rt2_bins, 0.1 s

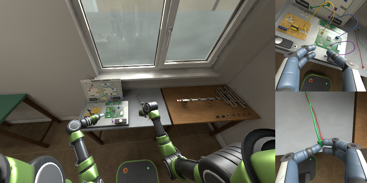R 525 -117 888, 34 -26 -90, 11 -94 31, 2, tips 0 -9 128, 12 10 131, -12 10 131. L 499 284 955, 62 -5 -79, 21 -95 23, 28, tips 0 23 145, 12 -22 147, -12 -22 147. Base. Camera 111 -5 1668, 67 -5 -74, -7 -100 0

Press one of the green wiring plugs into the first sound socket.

0 132 121 139 119 118 133 255 128 128 128 128 128 128 128 128 128 128 128 128 128 128 128 199 128 128 128 128 128 128 128 128 128 128 128 128
